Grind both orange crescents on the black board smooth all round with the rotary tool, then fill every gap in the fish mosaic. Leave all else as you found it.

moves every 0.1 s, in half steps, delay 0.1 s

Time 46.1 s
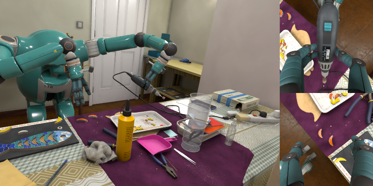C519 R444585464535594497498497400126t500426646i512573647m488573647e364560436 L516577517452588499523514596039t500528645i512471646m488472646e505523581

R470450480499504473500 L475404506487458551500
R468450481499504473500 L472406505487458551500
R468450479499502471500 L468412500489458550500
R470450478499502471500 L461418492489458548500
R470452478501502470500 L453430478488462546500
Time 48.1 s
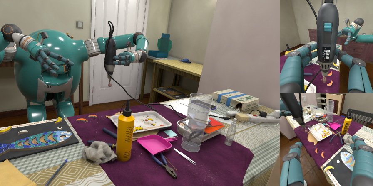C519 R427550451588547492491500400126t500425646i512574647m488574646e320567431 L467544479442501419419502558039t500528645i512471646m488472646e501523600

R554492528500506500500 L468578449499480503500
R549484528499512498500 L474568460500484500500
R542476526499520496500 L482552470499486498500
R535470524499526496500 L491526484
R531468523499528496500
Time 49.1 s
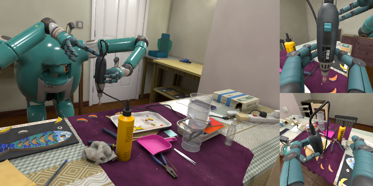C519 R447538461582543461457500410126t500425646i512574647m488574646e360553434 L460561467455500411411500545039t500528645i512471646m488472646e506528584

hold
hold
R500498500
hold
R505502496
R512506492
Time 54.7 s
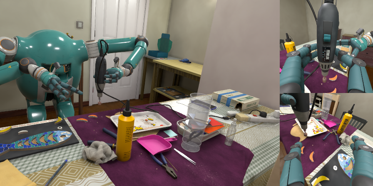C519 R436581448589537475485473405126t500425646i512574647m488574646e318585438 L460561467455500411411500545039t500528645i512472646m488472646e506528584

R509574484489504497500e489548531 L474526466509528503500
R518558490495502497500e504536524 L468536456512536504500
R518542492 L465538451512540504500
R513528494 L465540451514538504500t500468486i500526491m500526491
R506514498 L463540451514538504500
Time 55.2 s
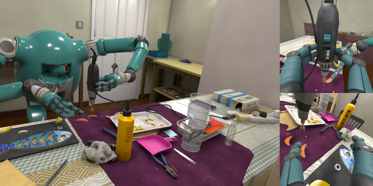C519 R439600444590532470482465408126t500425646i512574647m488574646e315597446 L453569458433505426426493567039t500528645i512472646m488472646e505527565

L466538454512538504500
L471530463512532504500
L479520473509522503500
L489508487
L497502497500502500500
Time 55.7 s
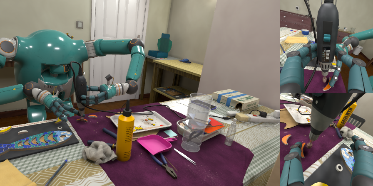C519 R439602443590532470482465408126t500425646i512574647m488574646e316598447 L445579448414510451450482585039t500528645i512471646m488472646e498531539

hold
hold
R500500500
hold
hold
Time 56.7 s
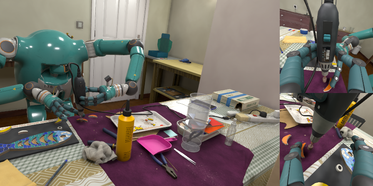C519 R439601443590532470482465408126t500425646i512574647m488574646e316598447 L444579448413510452450482585039t500528645i512471646m488472646e497531538

hold
hold
hold
hold
hold
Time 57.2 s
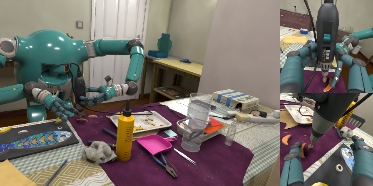C519 R439601443590532470482465408126t500425646i512574647m488574646e316598447 L444579448413510452450482585039t500528645i512471646m488472646e497531538

hold
hold
hold
hold
hold
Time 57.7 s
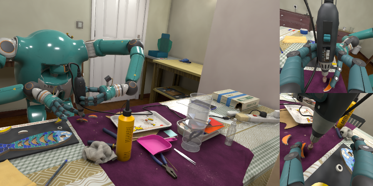C519 R439601443590532470482465408126t500425646i512574647m488574646e316598447 L444579448413510452450482585039t500528645i512471646m488472646e497531538

hold
R500504500
R500508500
R501512502
R500514500
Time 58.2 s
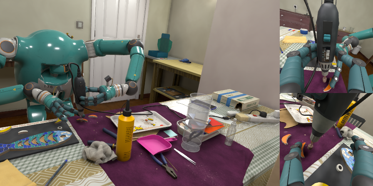C519 R439602443590532470482465408126t500425646i512574647m488574646e316599447 L444579448413510452450482585039t500528645i512471646m488472646e497531538

R500516500
R497514499
R497516497t500500499
R497520497t500499499
R497522497
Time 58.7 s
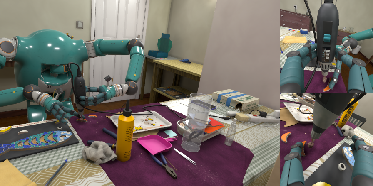C519 R439605443590532470481466408126t500427647i512574647m488574646e315600449 L444579448413510452450482585039t500528645i512471646m488472646e497531538

R497522497t500496498
R497522497496502506500t500495498
hold
Rt500493497
hold
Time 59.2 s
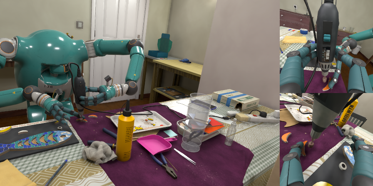C519 R439605443590531471481468407126t500428647i512574647m488574646e314601449 L444579448413510452450482585039t500528645i512471646m488472646e497531538

Rt500492497
Rt500492497
hold
Rt500492496
Rt500491496
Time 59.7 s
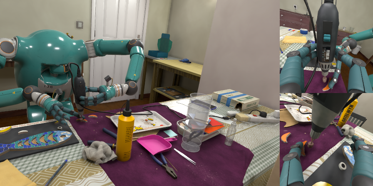C519 R439605443590531470481468407126t500427646i512574647m488574646e315601449 L444579448413510452450482585039t500528645i512471646m488472646e497532538

hold
Rt500491496
Rt500491496
hold
Rt500490496
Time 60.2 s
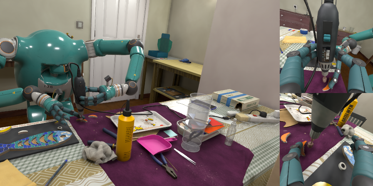C519 R439605443590531470480468407126t500426646i512574647m488574646e315601449 L444579448413510452450482585039t500528645i512471646m488472646e497531538

hold
Rt500491496
R497522497
Rt500495497
hold
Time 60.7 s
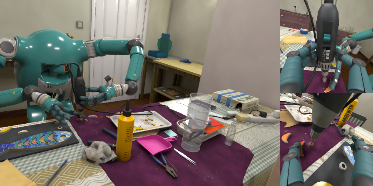C519 R439605443590531471481468407126t500422645i512574647m488574646e314601449 L444579448413510452450482585039t500528645i512471646m488472646e497531538

Rt500496498
hold
Rt500497499
hold
Rt500498499
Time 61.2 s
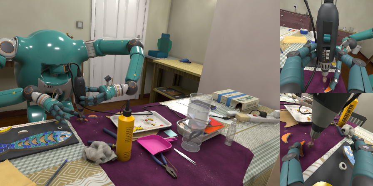C519 R439605443590531471481468407126t500422644i512574647m488574646e314601449 L444579448413510452450482585039t500528645i512471646m488472646e497531538

hold
Rt500498499
Rt500498499
hold
Rt500499499
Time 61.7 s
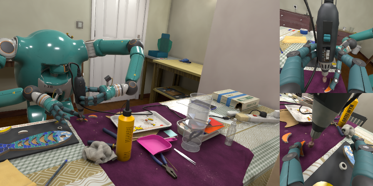C519 R439605444590531471481469407126t500423645i512574647m488574646e314601449 L444579448413510452450482585039t500528645i512471646m488472646e497531538

hold
hold
hold
Rt500497499
hold
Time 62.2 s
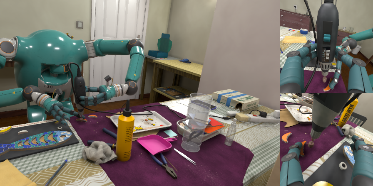C519 R439605444590531471481468407126t500425645i512574647m488574646e314601449 L444579448413510452450482585039t500528645i512471646m488472646e497531538

hold
hold
hold
hold
Rt500496499
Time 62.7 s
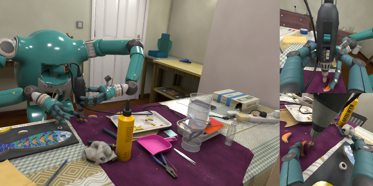C519 R439605444590531471481468407126t500425645i512574647m488574646e314601449 L444579448413510452450482585039t500528645i512471646m488472646e497531538

hold
hold
hold
hold
hold
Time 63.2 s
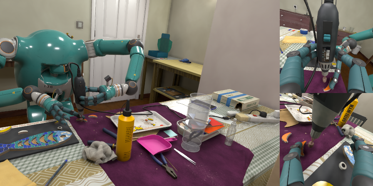C519 R439605443590531471481468407126t500425646i512574647m488574646e314601449 L444579448413510452450482585039t500528645i512471646m488472646e497531538

hold
hold
hold
Rt500496498
hold
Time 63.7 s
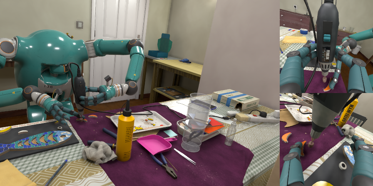C519 R439605443590531471481468407126t500425646i512574647m488574646e314601449 L444579448413510452450482585039t500528645i512471646m488472646e497531538

hold
hold
hold
hold
hold
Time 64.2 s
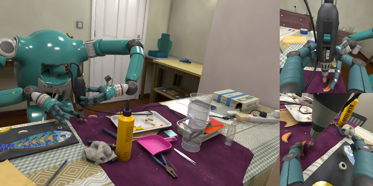C519 R439605443590531471481468407126t500425646i512574647m488574646e314601449 L444579448413510452450482585039t500528645i512471646m488472646e497531538

hold
Rt500496498
hold
hold
hold
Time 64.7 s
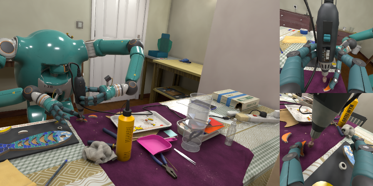C519 R439605443590531471481468407126t500425645i512574647m488574646e314601449 L444579448413510452450482585039t500528645i512471646m488472646e497531538

hold
hold
hold
hold
hold
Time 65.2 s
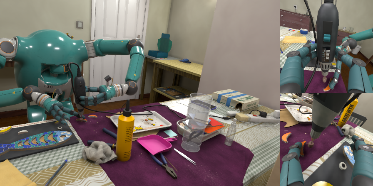C519 R439605443590531471481468407126t500425645i512574647m488574646e314601449 L444579448413510452450482585039t500528645i512471646m488472646e497531538

hold
hold
hold
hold
hold
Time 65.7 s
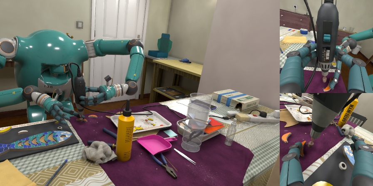C519 R439605443590531471481468407126t500425645i512574647m488574646e314601449 L444579448413510452450482585039t500528645i512471646m488472646e497531538

hold
hold
hold
hold
hold
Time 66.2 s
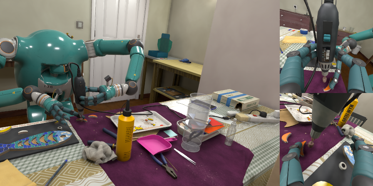C519 R439605443590531471481468407126t500425645i512574647m488574646e314601449 L444579448413510452450482585039t500528645i512471646m488472646e497531538

hold
hold
hold
hold
hold
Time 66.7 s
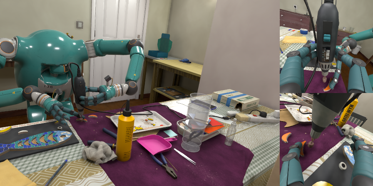C519 R439605443590531471481468407126t500425645i512574647m488574646e314601449 L444579448413510452450482585039t500528645i512471646m488472646e497531538

hold
hold
hold
hold
hold
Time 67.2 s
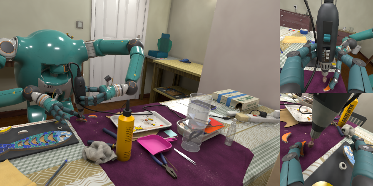C519 R439605443590531471481468407126t500425645i512574647m488574646e314601449 L444579448413510452450482585039t500528645i512471646m488472646e497531538

Rt500496499
hold
hold
hold
hold
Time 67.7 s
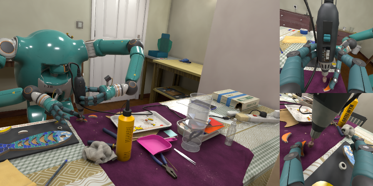C519 R439605443590531471481468407126t500425646i512574647m488574646e314601449 L444579448413510452450482585039t500528645i512471646m488472646e497531538

hold
hold
hold
hold
Rt500496498
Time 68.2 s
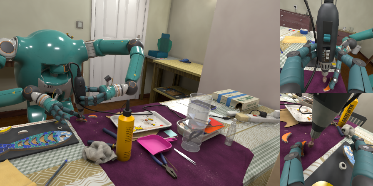C519 R439605443590531471481468407126t500425646i512574647m488574646e314601449 L444579448413510452450482585039t500528645i512471646m488472646e497531538

hold
hold
hold
Rt500496498
hold
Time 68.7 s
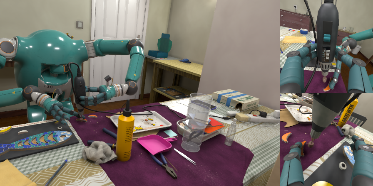C519 R439605443590531471481468407126t500425646i512574647m488574646e314601449 L444579448413510452450482585039t500528645i512471646m488472646e497531538

hold
Rt500496498
hold
hold
Rt500496498
